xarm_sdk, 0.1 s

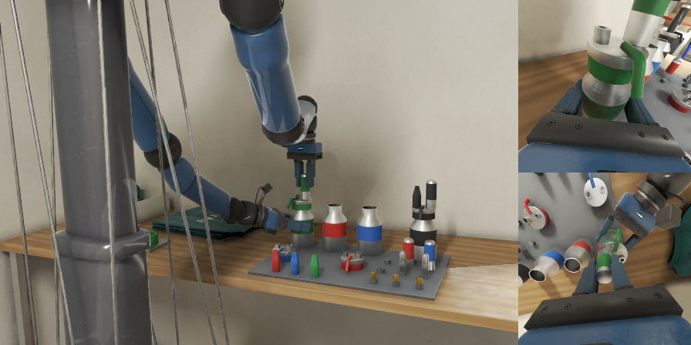R 640 -46 1047, -1 0 -100, 6 100 0, 26. L 650 -29 916, 65 -71 -26, -74 -68 0, 71. Base. Camera -774 -730 1338, 85 51 -16, 51 -86 -3
right.set_servo_cartesian([640.0, -45.5, 1047.1, 179.9, -0.3, 176.8])
right.set_gripper_position(233)
left.set_servo_cartesian([649.9, -29.0, 916.1, 179.3, -74.9, -46.8])
left.set_gripper_position(640)
base.move(0.0, 0.0, 0.0)

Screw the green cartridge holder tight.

right.set_servo_cartesian([639.2, -45.3, 1047.9, 180.0, -0.4, 147.0])
right.set_gripper_position(145)
left.set_servo_cartesian([649.3, -28.7, 916.5, 178.1, -75.0, -45.6])
left.set_gripper_position(543)
